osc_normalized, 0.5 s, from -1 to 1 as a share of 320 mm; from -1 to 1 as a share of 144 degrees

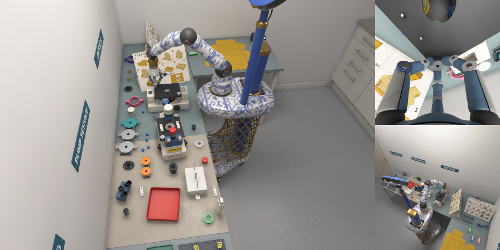R 508 -146 963, 0 0 -100, 91 41 0, 20, tips 0 -17 146, 16 9 146, -16 9 146. Base. Camera 469 1276 2093, -9 -66 -75, -99 13 0

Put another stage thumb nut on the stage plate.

[-0.001, 0.002, -0.002, -0.002, 0.000, -0.431, 0.93, 0.000, 0.000, 0.000, 0.000, 0.000, 0.000, 0.000, 0.000, 0.000, 0.000, 0.000, 0.000]
